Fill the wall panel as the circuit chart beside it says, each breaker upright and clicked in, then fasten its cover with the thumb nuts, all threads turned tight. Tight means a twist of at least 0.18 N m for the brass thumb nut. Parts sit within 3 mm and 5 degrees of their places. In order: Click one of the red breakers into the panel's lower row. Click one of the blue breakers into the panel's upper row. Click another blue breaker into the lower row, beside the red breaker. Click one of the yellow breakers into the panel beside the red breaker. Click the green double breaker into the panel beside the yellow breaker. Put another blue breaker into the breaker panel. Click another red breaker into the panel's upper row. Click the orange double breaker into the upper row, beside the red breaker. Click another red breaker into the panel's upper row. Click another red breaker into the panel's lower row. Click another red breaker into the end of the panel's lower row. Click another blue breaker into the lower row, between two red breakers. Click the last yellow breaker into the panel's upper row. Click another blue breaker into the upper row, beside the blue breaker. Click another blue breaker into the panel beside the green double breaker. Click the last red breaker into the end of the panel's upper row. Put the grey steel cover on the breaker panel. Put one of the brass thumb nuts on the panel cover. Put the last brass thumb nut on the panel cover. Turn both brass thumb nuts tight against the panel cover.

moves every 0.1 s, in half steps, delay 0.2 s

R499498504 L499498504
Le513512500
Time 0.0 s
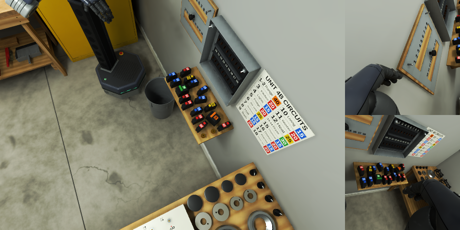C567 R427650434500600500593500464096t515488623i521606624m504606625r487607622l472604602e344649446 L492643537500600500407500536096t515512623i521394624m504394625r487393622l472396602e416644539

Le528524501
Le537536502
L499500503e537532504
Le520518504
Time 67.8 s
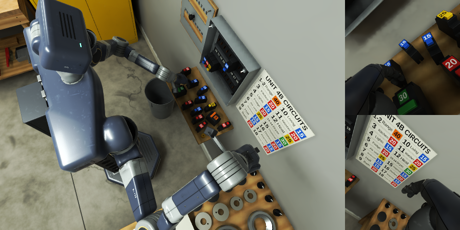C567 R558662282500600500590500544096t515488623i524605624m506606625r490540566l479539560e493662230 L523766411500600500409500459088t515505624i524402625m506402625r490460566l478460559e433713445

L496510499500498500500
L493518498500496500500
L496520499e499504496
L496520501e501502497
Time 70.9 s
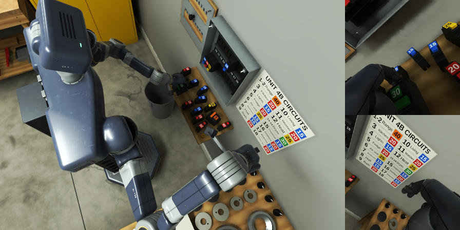C567 R558662282500600500590500544096t515488623i524605624m506606625r490540566l479539560e493662230 L523761411518598509412520458068t515495625i523412626m506412625r490459557l478458551e428716444

L511452488516500467500
L516456484516500467500
L517458481515502465500
L517460483517502464500
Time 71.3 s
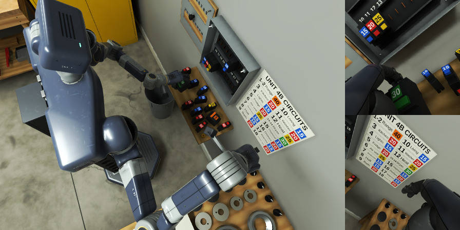C567 R558662282500600500590500544096t515488623i524605624m506606625r490540566l479539560e493662230 L525749409542588520420547462068t515495625i523412626m506412625r490457556l478458551e424718443

L516460484517500464500
L516460484515500465500e518506490
L517458483515502465500
L518458485517500464500
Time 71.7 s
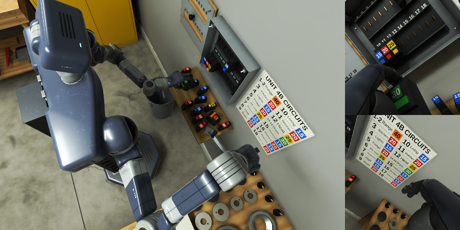C567 R558662282500600500590500544096t515488623i524605624m506606625r490540566l479539560e493662230 L530740405564571530436570469068t515495625i523412626m506412625r490457556l478458551e424721439

L518460485515500465500
L518460485515502465500
L518460485517502464500
L520460485517500464500
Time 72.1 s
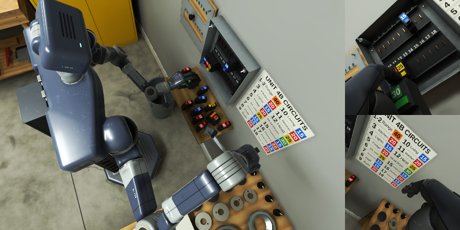C567 R558662282500600500590500544096t515488623i524605624m506606625r490540566l479539560e493662230 L535730402580548537457588479068t515495625i523412625m506412625r490457556l478458551e429722437

L521460486515500465500
L521460486516500467500
L521462488516500467500t506434474
L526468495512500473500
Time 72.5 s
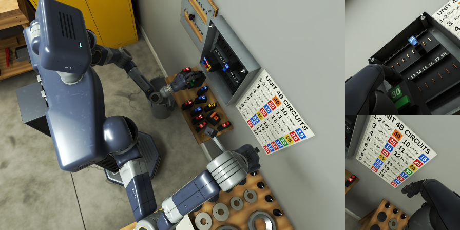C567 R558662282500600500590500544096t515488623i524605624m506606625r490540566l479539560e493662230 L541721398589521540481598491068t515495625i523412625m506412625r490457556l478458551e437722433

L530476502508500480500
L528486507505500490500
L521494512
L511498509
